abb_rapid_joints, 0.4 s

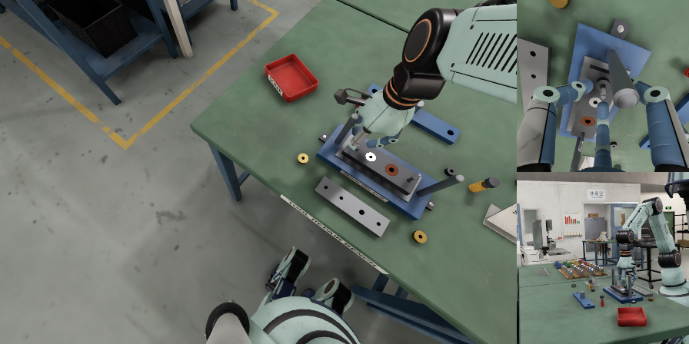R joints -30 10 105 -7 56 44, 378 215 78, 0 0 -100, 98 -19 0, 32, tips 0 -24 147, 21 12 147, -21 12 146. Torso joints 160. Base. Camera 24 245 534, 28 23 -93, 62 -78 0
MoveAbsJ [-29.7,10.2,104.7,-6.5,55.8,43.9], vmax, fine, tool0;
g_MoveTo 31.6;
Set_thumb [0.0,-23.7,146.8];
Set_index [20.9,11.6,146.9];
Set_middle [-20.5,11.9,146.2];
Set_torso [160.3];
Set_base [0.0,0.0,0.0];

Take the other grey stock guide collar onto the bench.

MoveAbsJ [-29.3,12.3,106.3,-6.8,52.1,43.9], vmax, fine, tool0;
g_MoveTo 31.2;
Set_index [20.8,11.5,146.9];
Set_middle [-20.6,12.0,146.2];
